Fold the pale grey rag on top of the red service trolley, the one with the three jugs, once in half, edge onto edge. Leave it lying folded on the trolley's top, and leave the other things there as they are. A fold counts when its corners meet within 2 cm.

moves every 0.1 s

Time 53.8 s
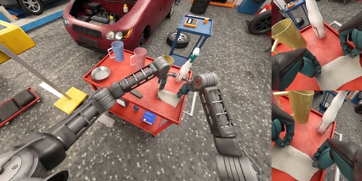C558 R575637329470592475545537581000t515534625i524548625m506551625r490541562e590607233 L547639345496592461455463419000t517460624i524449625m506449625r490459562e459604302

R506509511 L506508511
R504506507 L504506508
R503503504 L503503504
L501501501
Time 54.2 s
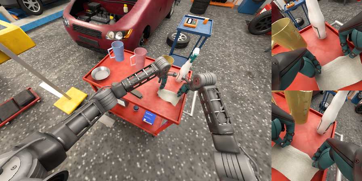C558 R576639332470592475545537582000t515534625i524548625m506551625r490541562e588606235 L549641348496592461455464418000t517460624i524449625m506449625r490459562e462603302

hold
hold
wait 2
Rt500502499i500503501m500503500r500500501
R500499500t500497500i501512502m500510501r500499503
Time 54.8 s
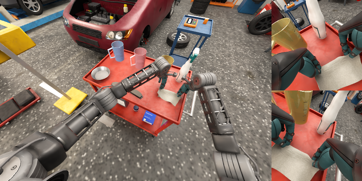C558 R577639332470592475545537582001t515534625i524548625m506551625r490541562e588606235 L549641348496592461455464418000t517460624i524449625m506449625r490459562e462603302

Rt500494499i500515500m500514500r500499504
Rt500493500i500515501m500512500
Ri499510499
hold
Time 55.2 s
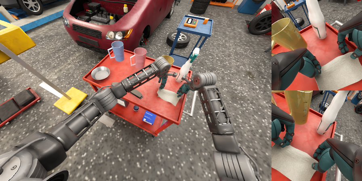C558 R577639332470592475545537582021t515529624i524564626m506565625r490540566e588606235 L549641348496592461455464418000t517460624i524449625m506449625r490459562e461603302

hold
hold
R500498500
R500497501
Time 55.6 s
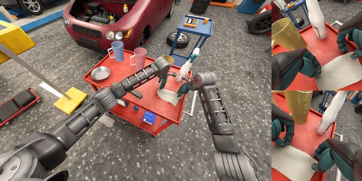C558 R577638332470592475545537582024t515527624i523567625m506566625r490540566e588606235 L549641348496592461455464418000t517460624i524449625m506449625r490459562e461603302

R501494503
R502491504
R502486504
R502484503
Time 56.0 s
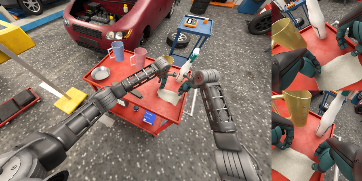C558 R577634334470592475545536582024t515527624i523567625m506566625r490540566e588603236 L549641348496592461455464418000t517460624i524449625m506449625r490459562e462603302

R496485497504500498500
R488490488509500495500
R482494479512500493500
R479495476513500493500
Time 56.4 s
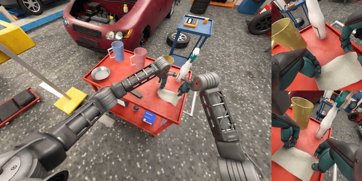C558 R572630328477597488547522585024t515527624i523567625m506566625r490540566e592608230 L549641348496592461455464418000t517460624i524449625m506449625r490459562e462603302

R479496477513499493500
R480497480512499494500
R483498483510500495500
R487498487508500496500e507506486
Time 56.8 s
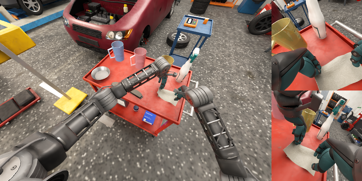C558 R565629321485599505548503588024t515527624i523567625m506566625r490540566e595615220 L549641348496592461455464418000t517460624i524449625m506449625r490459562e462603302

R493499493e505502492
hold
hold
hold
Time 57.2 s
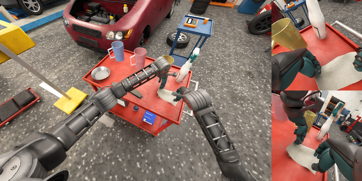C558 R565628318486599507548500588024t515527624i523567625m506566625r490540566e598615216 L550641346496592461455464418000t517460624i524449625m506449625r490459562e463602300

hold
hold
R501499500
R501499501
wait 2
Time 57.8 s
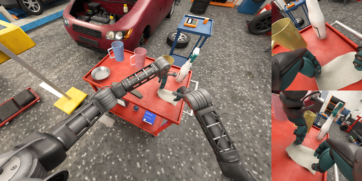C558 R566628318486599507548501588024t515527624i523567625m506566625r490540566e598615216 L550641346496592461455464418000t517460624i524449625m506449625r490459562e463602300

hold
Rt504502500i501504501m500501500
Rt527513498i502524501m500512503r500499506
Rt546532485i503548493m500545502r498508533
Rt545549469i502559480m499563493r495550553
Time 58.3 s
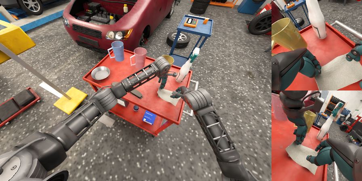C558 R566628318486599507548501588037t553547618i526603623m507596630r490541589e598615216 L550641346496592461455464418000t517460624i524449625m506449625r490459562e463602300

Rt521557458i501550472m498568475r492594531
Rt493548463i500527481r491594496
Rt488527479i500511490r499557477
Rt492508495i499499501m499504496r501519485
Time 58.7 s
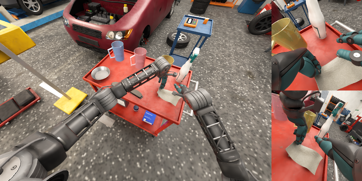C558 R566628318486599507548501588029t559602576i527640600m505651605r481643600e598615216 L550641346496592461455464418000t517460624i524449625m506449625r490459562e463602300

Rt499493505i493478518m499478515r502495504
Rt494478512i490446528m499430518r503450521
Rt483465511i493420521m501402486r506409501
Rt471457501i498431506m502422457r507412461
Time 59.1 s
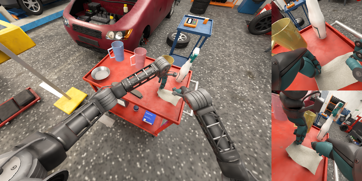C558 R566628318486599507548501588000t546576588i517574629m504561611r487568614e598615216 L550641346496592461455464418000t517460624i524449625m506449625r490459562e463602300

Rt472464494i500460497m502464457r504450451
Rt480476493i500487497m501492479
Rt490489497i500496499m501498493
Rt496498497m500500495r500500494
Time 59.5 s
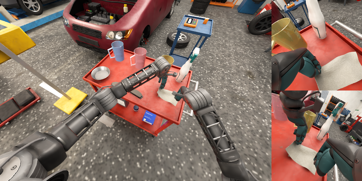C558 R566628318486599507548501588000t523545582i517550625m506543578r490540571e598615216 L550641346496592461455464418000t517460624i524449625m506449625r490459562e463602300

R496500499502500498500t499499498
R487500499505499495500t499500498
R478501498508499493500 L500500500
R473502499510499491500
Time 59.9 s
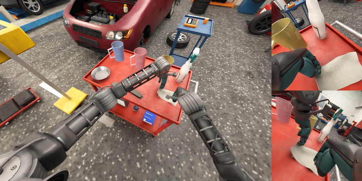C558 R560628318494599515547490588000t521545580i517548625m506544575r490540567e597616216 L550641346496592461455464418000t517460624i524449625m506449625r490459562e463602300

R471504499511499490500
R470505500512498489500
R471507501512498489500
R472510503512499490500
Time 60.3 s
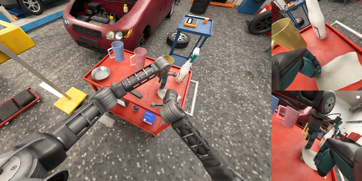C558 R548630319509594532542468585000t521545580i517548625m506544575r490540567e593620216 L550641346496592461455464418000t517460624i524449625m506449625r490459562e463602300

R474513504511499491500e489508503
R479514506510499491500
R485513506509499492500
R489512506508499494500
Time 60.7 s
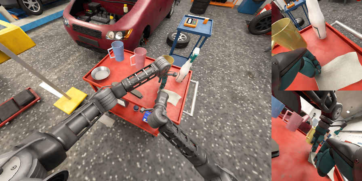C558 R541636322519587545536451579000t521545580i517548625m506544575r490540567e588624217 L550641346496592461455464418000t517460624i524449625m506449625r490459562e463602300

R493510504505499496500
hold
hold
hold
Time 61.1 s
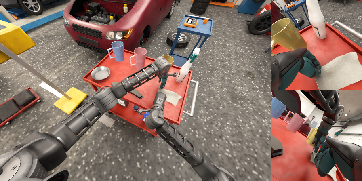C558 R539637323521585548535448578000t521545580i517548625m506544575r490540567e587625217 L550641346496592461455464418000t517460624i524449625m506449625r490459562e463602300

R503503504
R505506508
R505506511
R505505512
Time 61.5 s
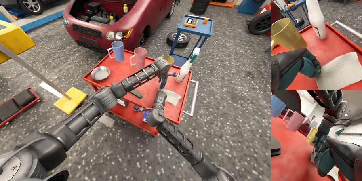C558 R541639326521585548535448578000t521545580i517548625m506544575r490540567e586625217 L550641346496592461455464418000t517460624i524449625m506449625r490459562e463602300

R505504511
R505503508
R503501504
hold
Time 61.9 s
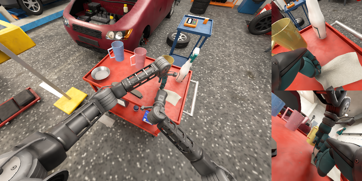C558 R543640329521585548535448578000t521545580i517548625m506544575r490540567e586624218 L550641346496592461455464418000t517460624i524449625m506449625r490459562e463602300

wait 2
R499501500
R498503500500501499500
R497504500
R498503500
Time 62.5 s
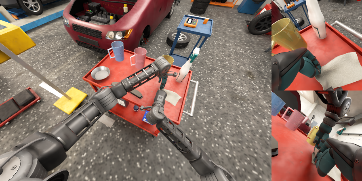C558 R542641329522585548535447578000t521545580i517548625m506544575r490540567e585625219 L550641346496592461455464418000t517460624i524449625m506449625r490459562e463602300

R500503500
hold
R500502500
R500502500
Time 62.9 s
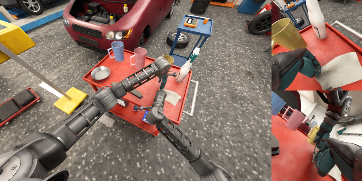C558 R542642329522585548535447578000t521545580i517548625m506544575r490540567e585625218 L550641346496592461455464418000t517460624i524449625m506449625r490459562e463602300

R499502501
R498502502
R497502503
R495502503
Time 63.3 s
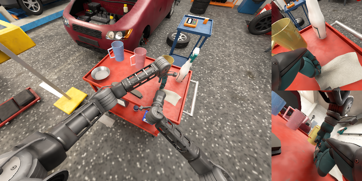C558 R541643330522585548535448578000t521545580i517548625m506544575r490540567e584625219 L550641346496592461455464418000t517460624i524449625m506449625r490459562e463602300

R495501504
R494501505
R494502505
R494502505
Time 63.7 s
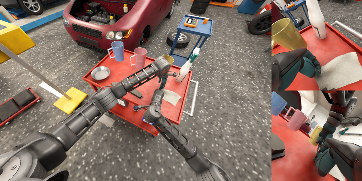C558 R539644332522585548535447578000t521545580i517548625m506544575r490540567e581626221 L550641346496592461455464418000t517460624i524449625m506449625r490459562e463602300

R495502505
R496502504
R497502503
Ri500499500
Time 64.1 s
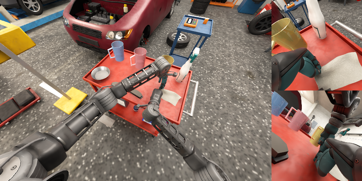C558 R537644333522585548535447578000t521545580i517548625m506544575r490540567e579626222 L550641346496592461455464418000t517460624i524449625m506449625r490459562e463602300

hold
hold
R499497498500499501500
R498494495
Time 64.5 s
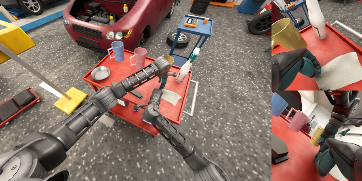C558 R537644333522585548535447578000t521545580i517548625m506544575r490540567e579626222 L550641346496592461455464418000t517460624i524449625m506449625r490459562e463602300

R498494490
R499496486
R503498485
R508499487
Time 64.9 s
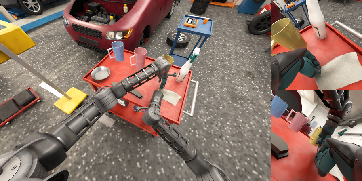C558 R537642328521585548535448578000t521545580i517548624m506544575r490540567e582627219 L550641346496592461455464418000t517460624i524449625m506449625r490459562e463602300

R511500490
R511500494
R507500497
hold
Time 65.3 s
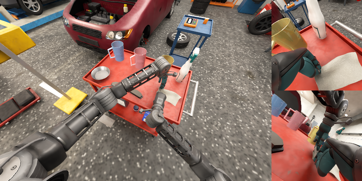C558 R541642325521585548535448578000t521545580i517548624m506544575r490540567e585627216 L550641346496592461455464418000t517460624i524449625m506449625r490459562e463602300

hold
hold
R503501504e502496503
R504502508499500500500
R505501511
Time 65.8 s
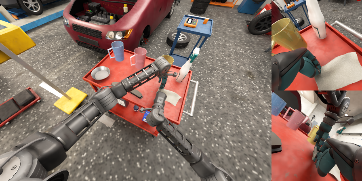C558 R542643327521586547535448578000t521545580i517548624m506544575r490540567e585626217 L550641346496592461455464418000t517460624i524449625m506449625r490459562e463602300

R505501512
R504501510
R504501507
hold
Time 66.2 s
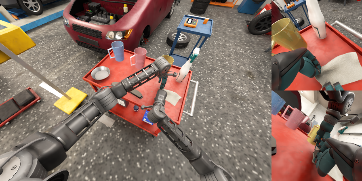C558 R543643331521586547535448578000t521545580i517548624m506544575r490540567e585625218 L550641346496592461455464418000t517460624i524449625m506449625r490459562e463602300

R501500501
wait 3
R500501500
R500502500
R500503500
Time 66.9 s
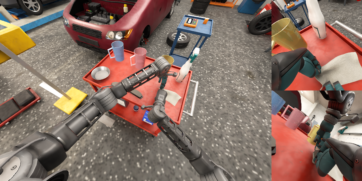C558 R544643331521586547535448578000t521545580i517548624m506544575r490540567e585625218 L550641346496592461455464418000t517460624i524449625m506449625r490459562e463602300

hold
R500502500
R500502501
hold
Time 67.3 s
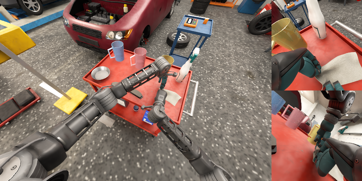C558 R544644331521586547535448578000t521545580i517548624m506544575r490540567e584625218 L550641346496592461455464418000t517460624i524449625m506449625r490459562e463602300

R501502500
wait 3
R500502500
R499502501
R497502501
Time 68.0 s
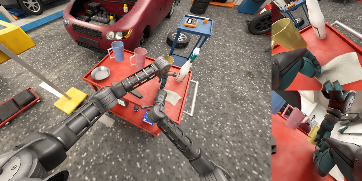C558 R544644332521585547535448578000t521545580i517548624m506544575r490540567e584625218 L550641346496592461455464418000t517460624i524449625m506449625r490459562e463602300

R495502502
R494502503
R493502504
R493502504
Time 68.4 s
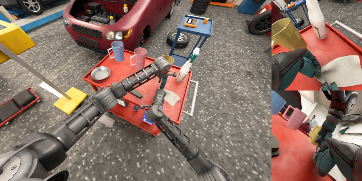C558 R541644333521585547535448578000t521545580i517549625m506544575r490540567e582626220 L550641346496592461455464418000t517460624i524449625m506449625r490459562e463602300

R493502505
R494502505
R494502504i500498499
R495502503
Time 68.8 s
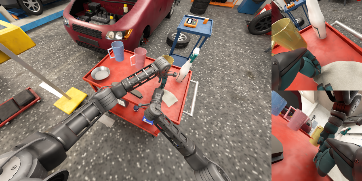C558 R539644335521586547535448578000t521545580i517549625m506544575r490540567e580626222 L550641346496592461455464418000t517460624i524449625m506449625r490459562e463602300

R497502502i501497499
Ri500501500
hold
Ri500501500
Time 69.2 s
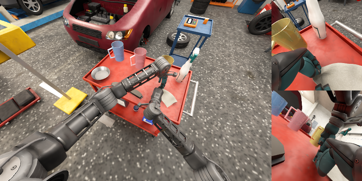C558 R538644335521585547535448578000t521545580i517549624m506544575r490540567e579626222 L550641346496592461455464418000t517460624i524449625m506449625r490459562e463602300

Ri499503501
Ri500497499 Lt498501499i500497500m500497500r500500501
Ri501496498 L500499500t498508500i501491501m500490501r500500502
Ri501494498 Lt498512500i501487500m500486500r500500503
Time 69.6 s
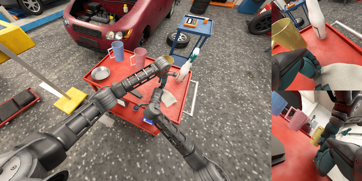C558 R538644335521585547535448578000t521545580i517549625m506544575r490540567e579626222 L550641346496592461455464418002t516462624i524445625m506445625r490459563e463602300

Ri501494498 Li500488500m500488500
Ri500497499 Lt500506500i499493500
Ri501495498
Ri501493497
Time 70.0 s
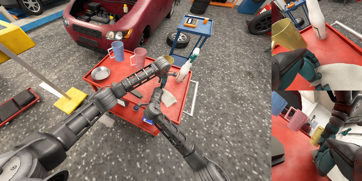C558 R538644335521585547535448578000t521545580i517547624m506544575r490540567e579626222 L550641346496592461455464418023t515472624i524434625m506433625r490459566e463602300

Ri501494498
Ri501494497 L500499501
Ri501493497 L501497501
Ri501492497 L502494503
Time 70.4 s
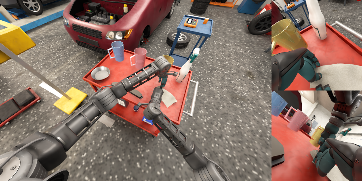C558 R538644335521585548535448578000t521545580i518543622m506544575r490540567e579625222 L550640347496592461455464418024t515472624i524434626m506433625r490459566e463602300

L502491504
L502487505
Ri501493496 L504485503
Ri501496498 L513487495501503502500
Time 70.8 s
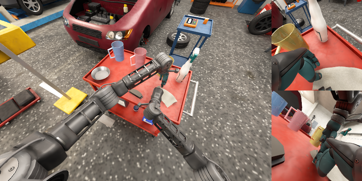C558 R538644335521585548535448578000t521544580i519542622m506544575r490540567e579625222 L552635349496592461455464418024t515472624i524434626m506433625r490459566e466598301

Ri500495497 L523492485502507504500
Ri499499499 L530495475504510505500
Ri500497499 L532496468504511506500e525481491
L528498462504512506500e517480496
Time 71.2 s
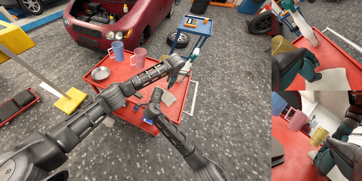C558 R538644335521585548535448578000t521544580i519540621m506544575r490540567e579625223 L563632340485593467447464423024t515472624i524434626m506433625r490459566e476592297

Ri500497499 L519501459504512506500e508485500
Ri500497498 L508504459504511506500e498493503
Ri500497498 L499505463503510505500e493499505
Rt500501500i500498498 L494506470502508504500e491503505
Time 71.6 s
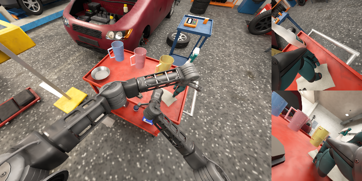C558 R538644335521585548535448578000t521543580i518542623m506544575r490540567e579625223 L567633324473593476438464430024t515472624i524434626m506433625r490459566e476587298

Ri500498499 L492506477502506503500
Ri499502501 L495504486501503502500
Ri499502501
hold
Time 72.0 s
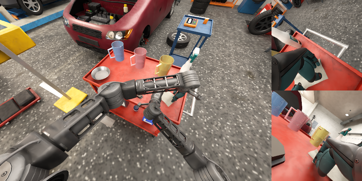C558 R538644335521585548535448578000t521544580i518543623m506544575r490540567e579625223 L565634317468593479436463433024t515472624i524434626m506433625r490459566e474589299

Ri499501500 L500499501
L499500500
L495505496
L490510493
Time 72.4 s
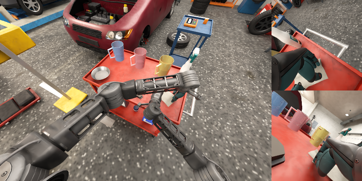C558 R538644335521585548535448578000t521544580i518544623m506544575r490540567e579625222 L564635317468593479436463433024t515472624i524434626m506433625r490459566e473590300

Ri500499499 L488512493
Ri500498499 L489511493
L492509494
Ri500496499 L494507496499501500500
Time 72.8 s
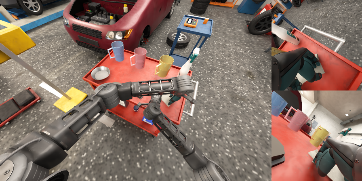C558 R538644335521585548535448578000t521544580i518544623m506544575r490540567e579625222 L560639314468593479436463433024t515472624i524434626m506433625r490459566e468594301

Ri500496498 L496506498
Ri501495498 L498505498
L499504498
L499504498
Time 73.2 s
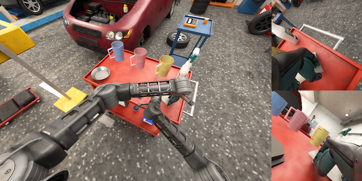C558 R538644335521585548535448578000t521544580i518543622m506544575r490540567e579625222 L559642314468592479435462434024t515472624i524434626m506433625r490459566e467595301

L499504499
L499504499
L498504499
L498503498
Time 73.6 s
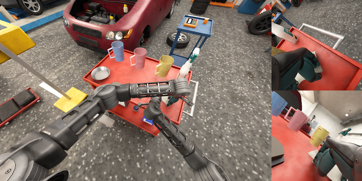C558 R538644335521585548535448578000t521544580i518543622m506544575r490540567e579625222 L558643313468592479435463434024t515472624i524434625m506433625r490459566e467596301

hold
L499502499
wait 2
R499503499i500497498 L499502499i500498500
R498504501 L499503498
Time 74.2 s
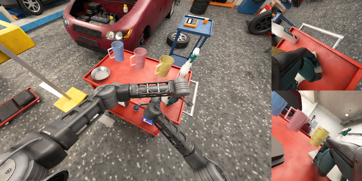C558 R538644336521585548535448578000t521544580i518542622m506544575r490540567e579625222 L558643313469593479435463434023t515472624i523435625m506434625r490459566e466596301

R496504503 L498504498
R495503504 Lm500500501
R494503505i500498499 Li501497501
R494504506i500498499 Lm500499501
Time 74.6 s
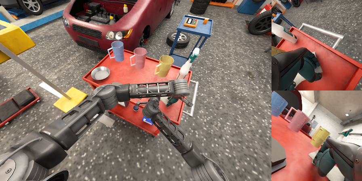C558 R536644338521585547535448578000t521544580i519541621m506544575r490540567e577625224 L558643313469593479435463434022t515472624i523435625m506435625r490459566e466596301

R494503506i500497499 L498504499i501496501m500498501
R494503506
R494503506 Li501495501m500497501
R494503506i500498499 Li501495502
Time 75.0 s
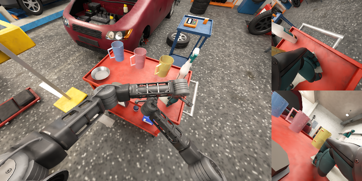C558 R534643341521586547535448578000t521544580i519539621m506544575r490540567e574625227 L558644313469593479435463434022t515472624i524436625m506435625r490459566e466596301

R494503505 Li501494502
R495503505i500499499 Lm500497501
R496503503 Lm500497501
R497503501 Li501493501m500496501
